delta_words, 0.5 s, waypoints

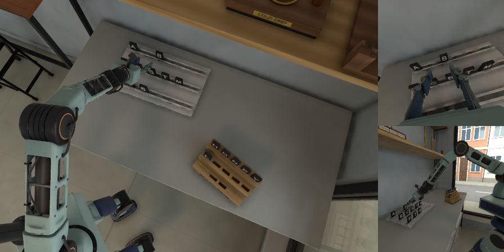R -196 1017 602, 30 68 67, 91 1 -41, 54. Base. Camera 1147, 1 96 29, 100 -1 0

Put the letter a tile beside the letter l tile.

R left 69 down 22 away 132 tipaway 1 ccw 2 tipright 1 B500500500
